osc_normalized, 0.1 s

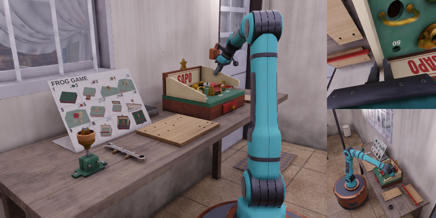R 810 140 957, 31 43 -85, -82 58 -1, 12. Base. Camera -898 235 1224, 95 13 -28, 13 -99 -3

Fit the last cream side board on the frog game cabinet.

[0.000, 0.000, -0.019, 0.000, 0.000, 0.000, 1.00, 0.000, 0.000, 0.000]
